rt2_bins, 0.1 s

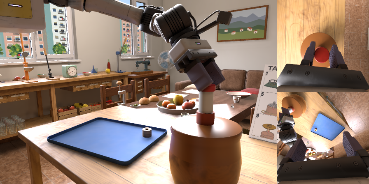R 445 59 534, -2 12 -99, -61 -79 -9, 94. L 631 270 258, 62 -7 -78, -12 -99 0, 38. Camera 843 -169 324, -69 70 -18, 71 70 -3

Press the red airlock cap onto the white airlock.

0 128 128 128 128 128 128 0 128 128 129 128 128 128 179
